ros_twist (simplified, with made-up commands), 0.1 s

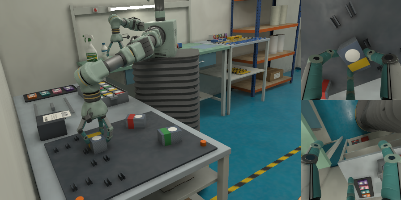R 385 -203 199, 0 0 -100, 10 100 0, 142, tips 0 -82 147, 71 41 147, -71 41 147. L 174 824 52, 0 0 -100, 77 63 0, 62, tips 0 43 146, 32 -20 146, -31 -20 146. Base. Camera -182 1588 478, 18 -92 -34, -98 -16 -8

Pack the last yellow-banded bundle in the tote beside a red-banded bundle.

right_twist: {linear: {x: 0.000, y: 0.000, z: 0.000}, angular: {x: 0.00, y: 0.00, z: 0.00}}
right_gripper: {position: 0.142}
right_thumb: {thumb_x: 0.000, thumb_y: 0.000, thumb_z: 0.000}
right_index: {index_x: 0.000, index_y: 0.000, index_z: 0.000}
right_middle: {middle_x: 0.000, middle_y: 0.000, middle_z: 0.000}
left_twist: {linear: {x: 0.034, y: -0.058, z: 0.142}, angular: {x: 0.00, y: 0.00, z: 0.00}}
left_gripper: {position: 0.047}
left_thumb: {thumb_x: 0.000, thumb_y: 0.000, thumb_z: 0.000}
left_index: {index_x: 0.000, index_y: 0.000, index_z: 0.000}
left_middle: {middle_x: 0.000, middle_y: 0.000, middle_z: 0.000}
cmd_vel: {linear: {x: 0.000, y: 0.000}, angular: {z: 0.00}}
